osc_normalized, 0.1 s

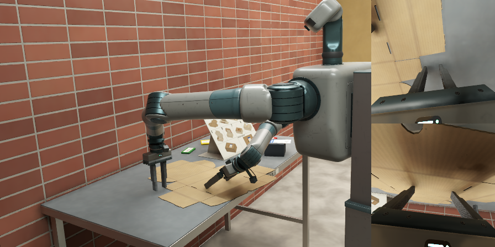R 587 33 19, 79 1 -61, -1 100 0, 120. L 732 256 25, 0 0 -100, -1 100 0, 40. Base. Camera -583 1151 624, 76 -62 -20, -64 -77 -6

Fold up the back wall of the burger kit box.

[0.000, 0.000, 0.000, 0.000, 0.000, 0.000, -0.87, 0.002, -0.004, -0.029, 0.000, 0.000, 0.000, 0.38, 0.000, 0.000, 0.000]
